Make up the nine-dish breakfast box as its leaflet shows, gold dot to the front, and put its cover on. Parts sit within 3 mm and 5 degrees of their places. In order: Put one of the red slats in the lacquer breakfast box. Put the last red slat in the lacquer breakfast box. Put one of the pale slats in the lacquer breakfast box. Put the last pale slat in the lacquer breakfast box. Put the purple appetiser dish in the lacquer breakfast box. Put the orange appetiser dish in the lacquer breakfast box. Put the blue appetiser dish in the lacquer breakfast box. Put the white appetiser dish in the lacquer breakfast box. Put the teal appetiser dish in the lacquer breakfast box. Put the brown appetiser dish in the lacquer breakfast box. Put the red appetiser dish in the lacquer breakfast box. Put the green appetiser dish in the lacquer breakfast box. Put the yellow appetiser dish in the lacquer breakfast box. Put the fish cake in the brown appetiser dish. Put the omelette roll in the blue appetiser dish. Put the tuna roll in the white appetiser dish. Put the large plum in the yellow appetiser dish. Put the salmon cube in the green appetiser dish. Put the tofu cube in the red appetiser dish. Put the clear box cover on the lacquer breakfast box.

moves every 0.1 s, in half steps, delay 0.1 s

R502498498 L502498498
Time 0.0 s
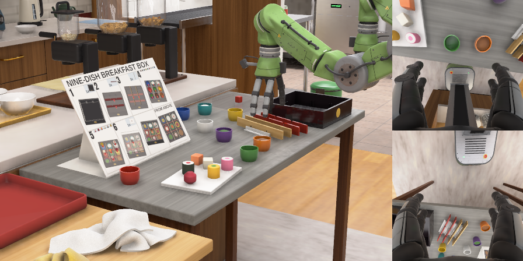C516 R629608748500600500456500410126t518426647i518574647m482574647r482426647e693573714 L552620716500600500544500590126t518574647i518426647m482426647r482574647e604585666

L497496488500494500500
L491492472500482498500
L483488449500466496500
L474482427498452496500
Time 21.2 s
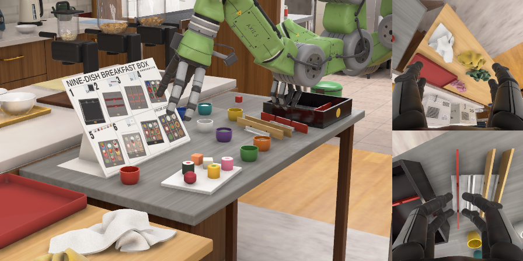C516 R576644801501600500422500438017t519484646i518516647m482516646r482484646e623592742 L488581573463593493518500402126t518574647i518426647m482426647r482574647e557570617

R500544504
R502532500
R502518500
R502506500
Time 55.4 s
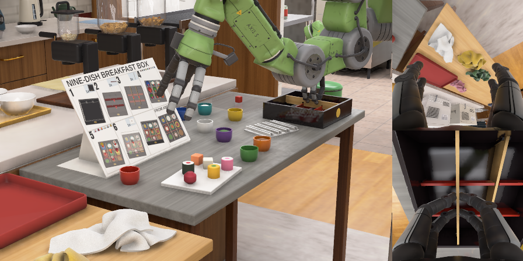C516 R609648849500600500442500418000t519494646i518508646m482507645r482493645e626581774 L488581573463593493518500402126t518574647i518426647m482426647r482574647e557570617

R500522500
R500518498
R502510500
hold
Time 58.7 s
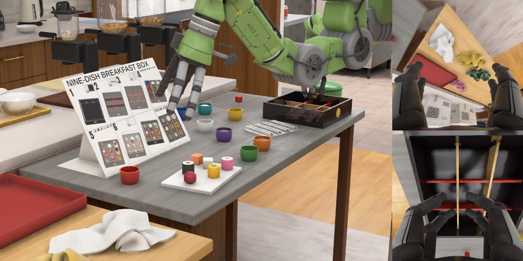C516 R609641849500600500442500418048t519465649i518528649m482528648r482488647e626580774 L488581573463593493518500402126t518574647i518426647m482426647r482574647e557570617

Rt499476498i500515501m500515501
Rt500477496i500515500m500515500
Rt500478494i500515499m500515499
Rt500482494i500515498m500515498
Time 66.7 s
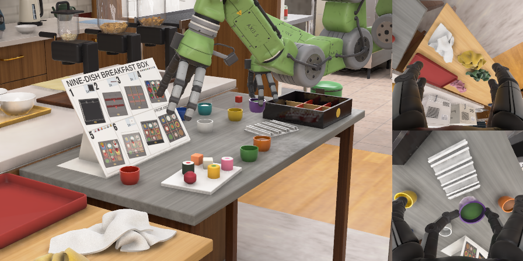C516 R558632793500600497526497404126t518404633i518604628m482562648r482497643e614584744 L488581573463593493518500402126t518574647i518426647m482426647r482574647e557570617

R615500564500508498500
R615500564500508498500
R617500564500506498500
R617502564500506498500
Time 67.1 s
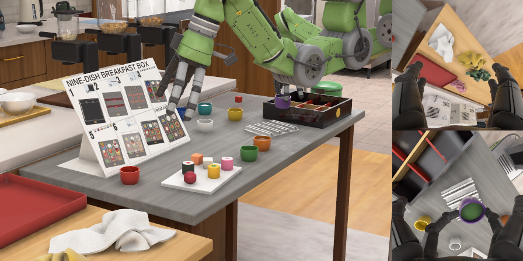C516 R582632807500600497521497402126t518404633i518604628m482562648r482497643e623584745 L488581573463593493518500402126t518574647i518426647m482426647r482574647e557570617

R615502562500506498500
R609500560500506498500
R595500551500506498500
R578504542500506498500
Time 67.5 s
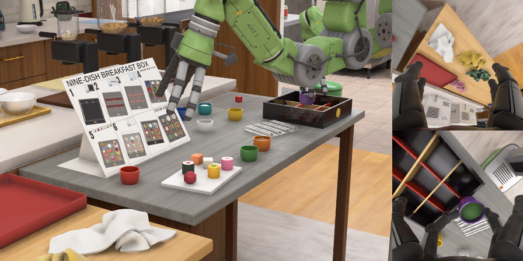C516 R604632819500600496517496402126t518404633i518604628m482562648r482497643e629583750 L488581573463593493518500402126t518574647i518426647m482426647r482574647e557570617

R549514527
R525520511
R510516503
hold
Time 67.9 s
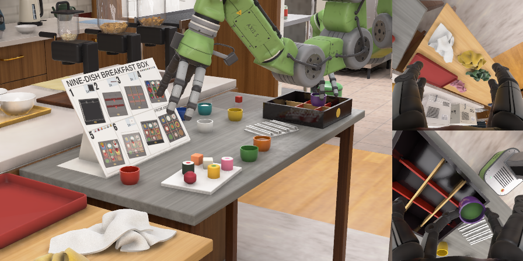C516 R611635822500600496516496401126t518404633i518604628m482562648r482497643e630584751 L488581573463593493518500402126t518574647i518426647m482426647r482574647e557570617

hold
R502498498
hold
hold
hold
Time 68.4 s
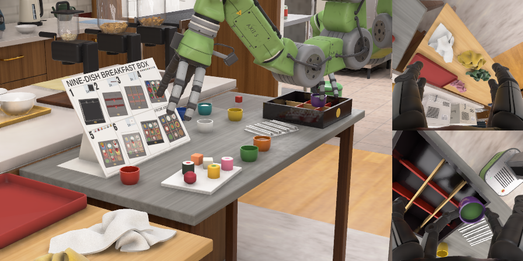C516 R611635822501600496516496401126t518404633i518604628m482562648r482497643e631584751 L488581573463593493518500402126t518574647i518426647m482426647r482574647e557570617

R502500498
hold
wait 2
R502518498
R502538498
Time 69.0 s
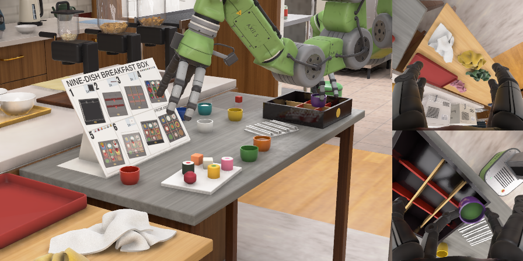C516 R611636822501600497516496401126t518404633i518604628m482562648r482497643e631584751 L488581573463593493518500402126t518574647i518426647m482426647r482574647e557570617

R502554498
R502560500
R502550498
R502532498
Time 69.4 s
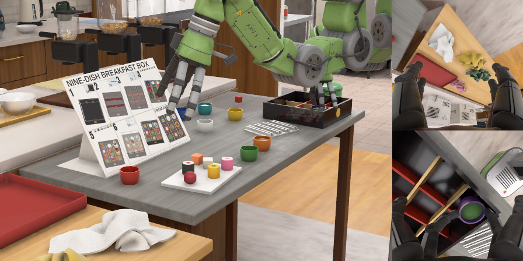C516 R611649822501600496516496401126t518404633i518604628m482562648r482497643e631589750 L488581573463593493518500402126t518574647i518426647m482426647r482574647e557570617

R502514498
hold
hold
hold
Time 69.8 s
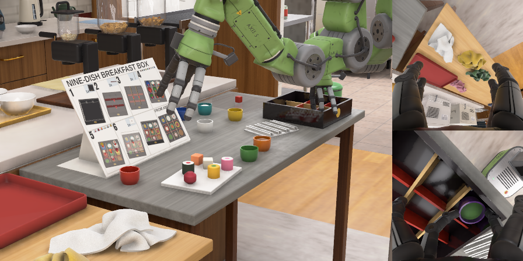C516 R611651822501600496515496401126t518404633i518604628m482562648r482497643e631590750 L488581573463593493518500402126t518574647i518426647m482426647r482574647e557570617

Rt500505504m500502500r500494503
Rm500503500r500492503
Rt500502502r500492503
R502500500r500494503
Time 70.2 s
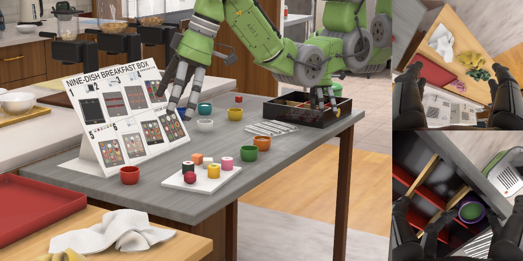C516 R611651822501600496516496401126t518408636i518604628m482564648r482492645e631590750 L488581573463593493518500402126t518574647i518426647m482426647r482574647e557570617

Rm500500499r500499501
Rt500498499m500500499
Rr500502500
Rt500498499r500503500
Rt500498499
Rt500498498r500501500
Rt500498498r500499500
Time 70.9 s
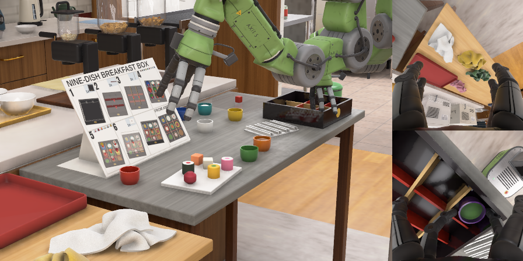C516 R611651822501600496516496401126t518404634i518604628m482565647r482492646e631590750 L488581573463593493518500402126t518574647i518426647m482426647r482574647e557570617

Rt500498498
R502498498t500499500
R502486498t500501501
R502474500t500501500
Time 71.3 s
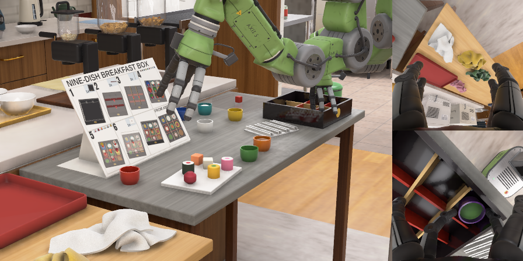C516 R611650822501600496516496401126t518402632i518604628m482565647r482491646e631590750 L488581573463593493518500402126t518574647i518426647m482426647r482574647e557570617

R502460500t500498498m500501499
R502454498t500499499e500478500 Le500502500
R502460498t500501501
R502474500
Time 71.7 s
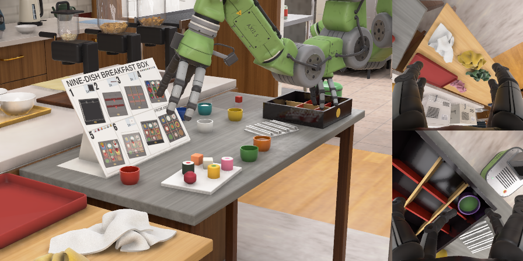C516 R611642822500600497515497401126t518402632i518604628m482566646r482491646e631587750 L488581573463593493518500402126t518574647i518426647m482426647r482574647e557570617

R502488500t500501501
hold
hold
hold
R502498498t500506505m500495501r500496500
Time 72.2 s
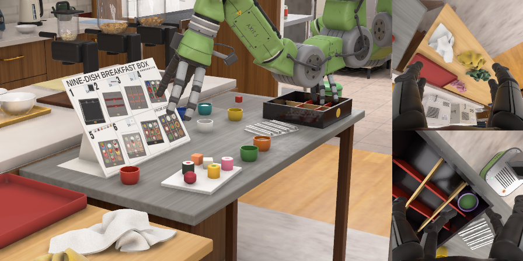C516 R611640822501600496516496401126t518403633i518604628m482566646r482491646e631585750 L488581573463593493518500402126t518574647i518426647m482426647r482574647e557570617

Rt500504504m500491502
Rt500498499r500492503
Rt500494495m500491501r500492502
Rt500492493m500491501r500492502
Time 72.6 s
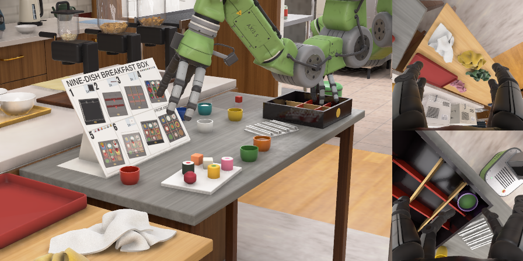C516 R611640822501600496516496401126t518403634i518604628m482557648r482484648e631585750 L488581573463593493518500402126t518574647i518426647m482426647r482574647e557570617

Rt500495496m500491501r500492502
Rt500499499m500491501r500492502
Rm500491500r500492501
Rt500499499m500491500r500491501
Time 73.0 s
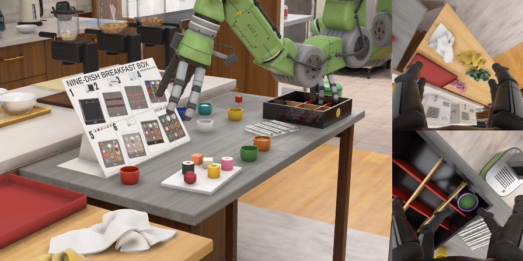C516 R611640822501600496516496401126t518399630i518604628m482548649r482476650e631585750 L488581573463593493518500402126t518574647i518426647m482426647r482574647e557570617

Rt500499500m500491500r500491501
Rt500500501m500492500r500491501
Rt500499500m500492500r500491501
R502496500t500498498m500493500r500491501
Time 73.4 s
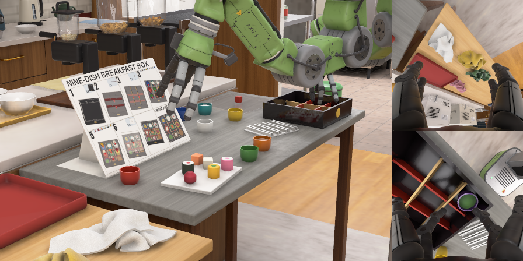C516 R611640822501600496516496401126t518399631i518604628m482537649r482465651e631585750 L488581573463593493518500402126t518574647i518426647m482426647r482574647e557570617

R502482500t500497497m500493500r500491500
R498468496m500493500r500491500
R483462477t500500499m500493500r500491500
R464466456t500501500m500494499r500491499
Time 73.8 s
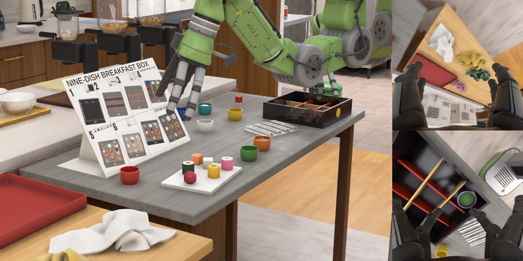C516 R609634820500600497515496401126t518396628i518604628m482529649r482454652e630583749 L488581573463593493518500402126t518574647i518426647m482426647r482574647e557570617

R441478433t500502501m500494499r500491499
R426492418t500502502m500494500r500491499
R419500410t500502502m500495500r500491498
R419500408t500502502m500495500r500491498
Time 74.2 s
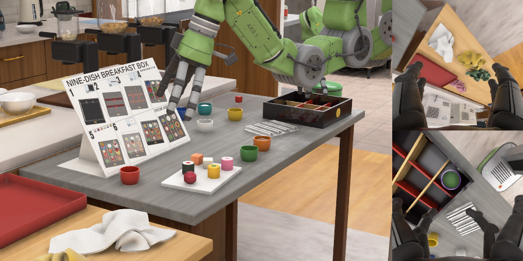C516 R594631804501600497515497401126t518399630i518604628m482523648r482444651e629585740 L488581573463593493518500402126t518574647i518426647m482426647r482574647e557570617

R419500406m500494499r500492498
R423502404m500494499r500492498
R429502398500502502500m500494499r500493498
R435502393502504502500m500494499r500494498
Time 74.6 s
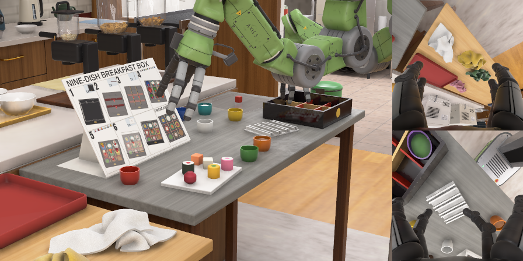C516 R577631783501600498515498401126t518400631i518604628m482517647r482435648e629587732 L488581573463593493518500402126t518574647i518426647m482426647r482574647e557570617

R442500389502504502500m500495499
R448500385502504502500
R454502381502506502500
R456504382502506502500
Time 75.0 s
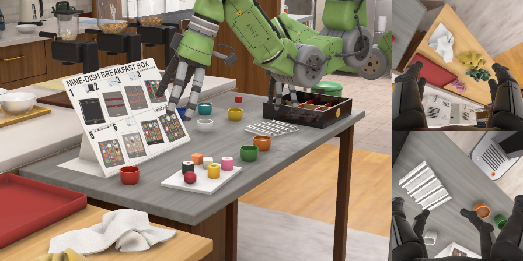C516 R566631762501600501512501401126t518400631i518604628m482512647r482431647e631589727 L488581573463593493518500402126t518574647i518426647m482426647r482574647e557570617

R458504384502506502500
R460510392502506502500
R470530418
R481548447500502502500
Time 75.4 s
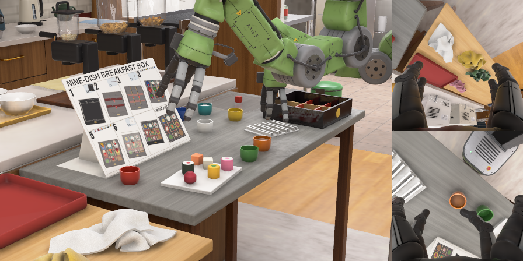C516 R557635737500600504508504400126t518400631i518604628m482512647r482431647e630593724 L488581573463593493518500402126t518574647i518426647m482426647r482574647e557570617

R493546476498502502500
R500536492
R502518500
R502506500
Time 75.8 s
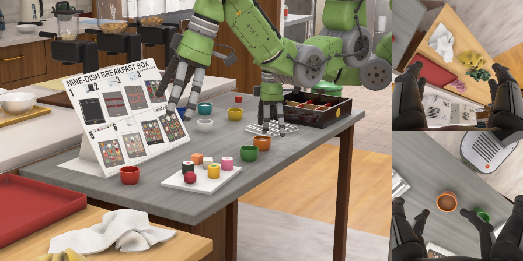C516 R556643734500600504507504400126t518400631i518604628m482512647r482431647e631596723 L488581573463593493518500402126t518574647i518426647m482426647r482574647e557570617

hold
hold
R502512502
R502524502
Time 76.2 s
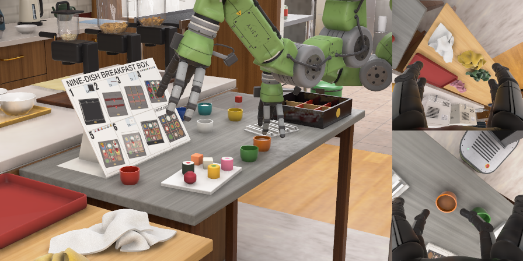C516 R555643734500600503507503400126t518400631i518604628m482512647r482431647e631597724 L488581573463593493518500402126t518574647i518426647m482426647r482574647e557570617

R502534502
R502538502
R502532502
R502522502
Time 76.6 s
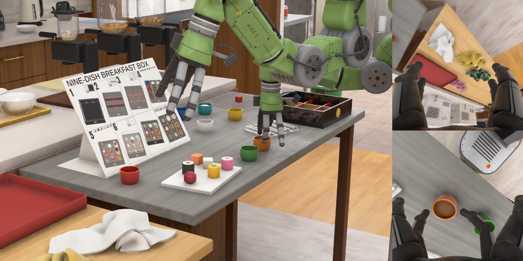C516 R555651734500600503507503400126t518400631i518604628m482512647r482431647e631599723 L488581573463593493518500402126t518574647i518426647m482426647r482574647e557570617

R502512500
R504504500
hold
hold
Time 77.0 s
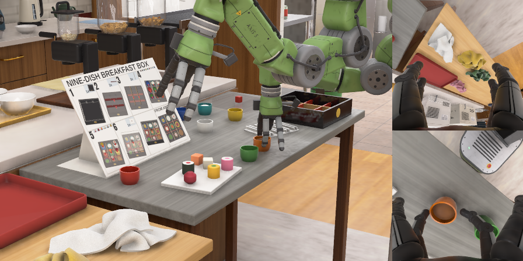C516 R555653734500600503507503400126t518400631i518604628m482512647r482431647e632599723 L488581573463593493518500402126t518574647i518426647m482426647r482574647e557570617

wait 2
Rt500504503m500492497r500505501
Rt500499500r500507502
Rt500499499
Rm500496498r500506501
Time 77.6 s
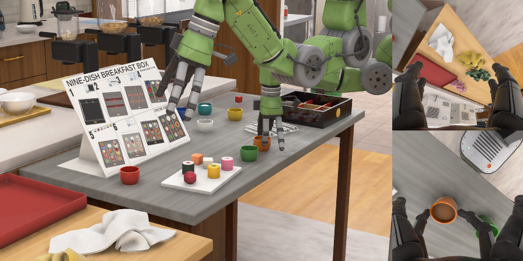C516 R555653734500600503507503400126t518400631i518604628m482505644r482436648e632599723 L488581573463593493518500402126t518574647i518426647m482426647r482574647e557570617

Rt500497497
Rt500499498m500497499
Rt500500501m500496498
Rt500501501m500494498r500503501
hold
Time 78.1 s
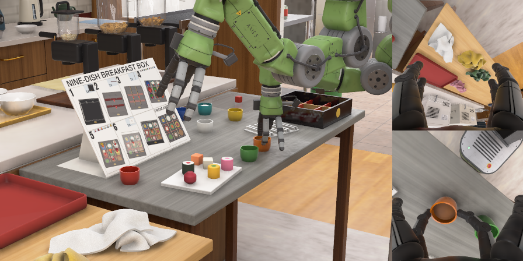C516 R555653734500600503507503400126t518398629i518604628m482504644r482438648e632599723 L488581573463593493518500402126t518574647i518426647m482426647r482574647e557570617

Rt500499499m500494498
hold
Rm500494497
hold
hold
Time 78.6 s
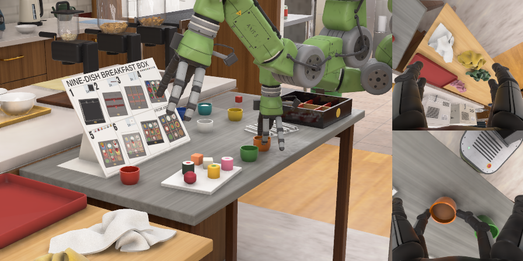C516 R555653734500600503507503400126t518398629i518604628m482502643r482436648e632599723 L488581573463593493518500402126t518574647i518426647m482426647r482574647e557570617

hold
R502498502
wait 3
R504480500
R504458500
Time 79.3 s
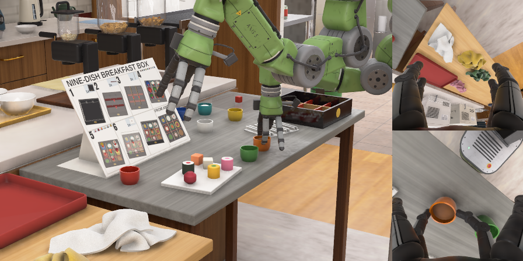C516 R555652734500600503507503400126t518398629i518604628m482502643r482436648e632599723 L488581573463593493518500402126t518574647i518426647m482426647r482574647e557570617

R504434502500502500500
R504420508500506500500
R514424533500522500500
R525438561500540498500
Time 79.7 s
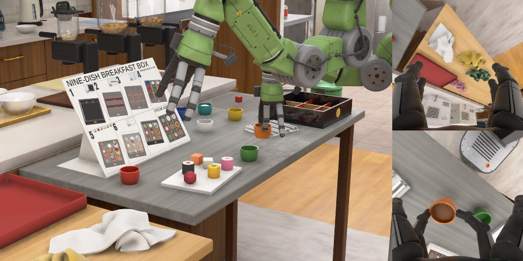C516 R556640735499600503505503400126t518398629i518604628m482502643r482436648e631596724 L488581573463593493518500402126t518574647i518426647m482426647r482574647e557570617

R533464588500556498500
R539488606500568498500
R542500616500572498500
R542500620502572498500
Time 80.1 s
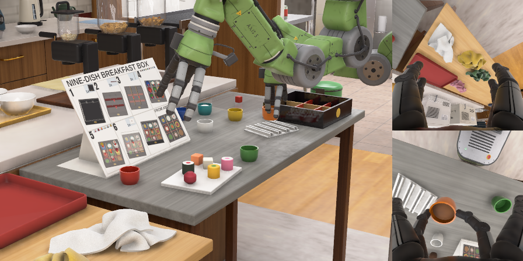C516 R562632752501600503468503405126t518398629i518604628m482502643r482436648e630593726 L488581573463593493518500402126t518574647i518426647m482426647r482574647e557570617

R542500622502572498500
R542498624502574500500
R543500628502574500500
R545498631502570498500
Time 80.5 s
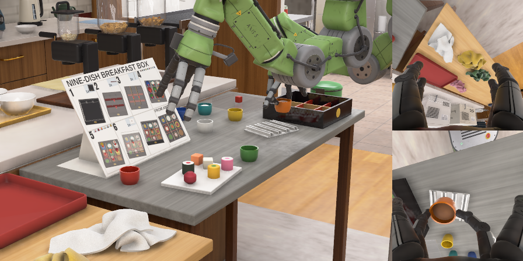C516 R571632781502600501420502440126t518398629i518604628m482502643r482436648e625593735 L488581573463593493518500402126t518574647i518426647m482426647r482574647e557570617

R555498627502562498500
R566498622504552500500
R582498608504536500500
R593498597502520498500
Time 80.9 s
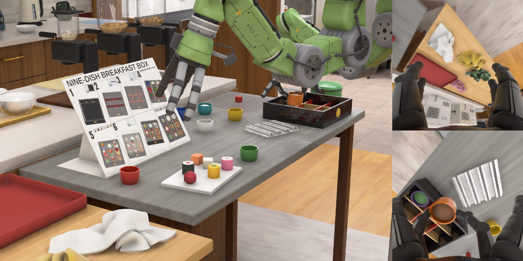C516 R581632804503600500403503475126t518398629i518604628m482502643r482436648e623593745 L488581573463593493518500402126t518574647i518426647m482426647r482574647e557570617

R604498589502510498500
R608498586
R608498582
R604500579
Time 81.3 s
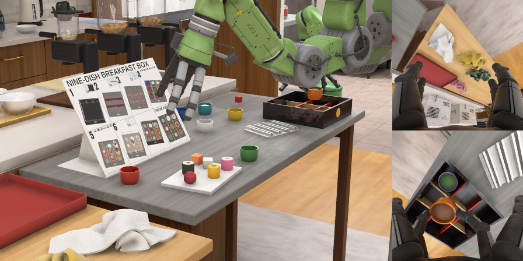C516 R602632823503600500401503485126t518398629i518604628m482502643r482436648e626591755 L488581573463593493518500402126t518574647i518426647m482426647r482574647e557570617

R592500571
R575502556
R548512535
R525520515
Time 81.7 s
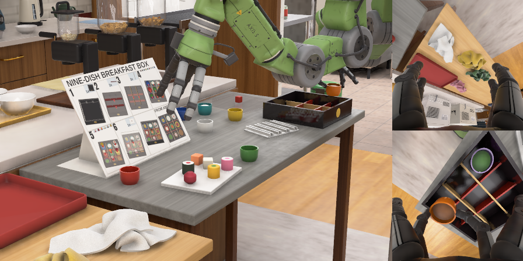C516 R621632838503600500401503485126t518398629i518604628m482502643r482436648e631588764 L488581573463593493518500402126t518574647i518426647m482426647r482574647e557570617

R510514505
R502504500
hold
hold
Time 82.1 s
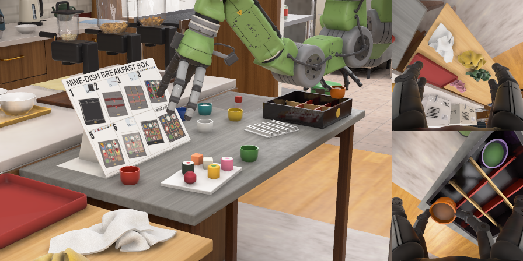C516 R624635840503600500401503485126t518398629i518604628m482502643r482436648e632589766 L488581573463593493518500402126t518574647i518426647m482426647r482574647e557570617

hold
hold
R502498498
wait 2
R500518496
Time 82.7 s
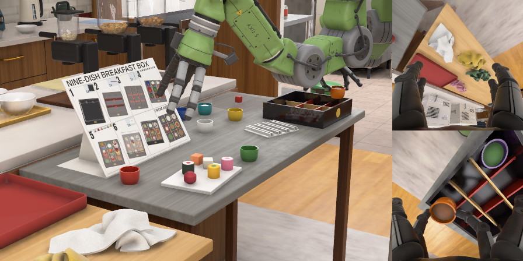C516 R624635840504600500401504485126t518398629i518604628m482502643r482436648e632589765 L488581573463593493518500402126t518574647i518426647m482426647r482574647e557570617

R498538496
R500556498
R500560500
R502550498
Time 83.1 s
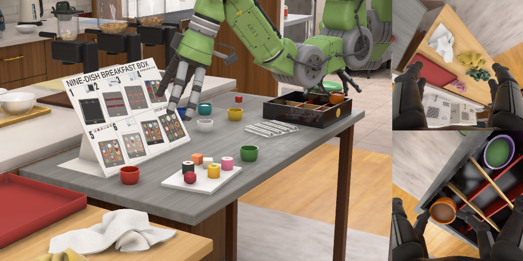C516 R623643840504600500401504485126t518398629i518604628m482502643r482436648e632591764 L488581573463593493518500402126t518574647i518426647m482426647r482574647e557570617

R502532498
R502516498
hold
hold
